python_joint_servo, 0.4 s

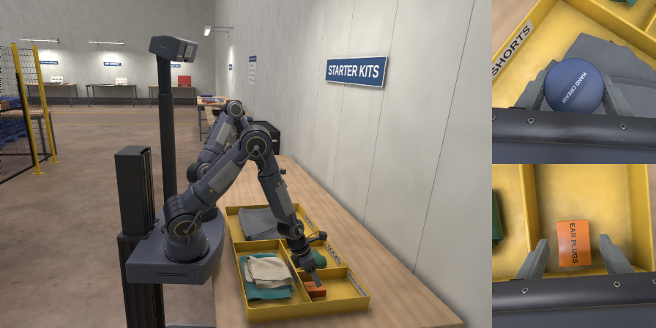R joints -20 46 -26 114 -36 -4 28, 516 -175 896, 45 7 -89, 17 -99 0, 63. L joints 35 25 6 115 38 29 -117, 444 282 955, 39 -47 -79, -77 -64 0, 64. Torso joints 581. Base. Camera 274 -1090 1594, -1 95 -30, 100 2 2
right.servo_j([-0.355, 0.806, -0.461, 1.987, -0.636, -0.073, 0.490])
right.gripper.move(0.063)
left.servo_j([0.619, 0.445, 0.103, 2.015, 0.671, 0.512, -2.043])
left.gripper.move(0.064)
torso.move(0.581)
base.move(0.000, 0.000, 0.000)

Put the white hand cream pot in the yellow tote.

right.servo_j([-0.349, 0.654, -0.415, 2.038, -0.655, 0.036, 0.466])
left.servo_j([0.618, 0.444, 0.103, 2.014, 0.671, 0.512, -2.042])
left.gripper.move(0.054)
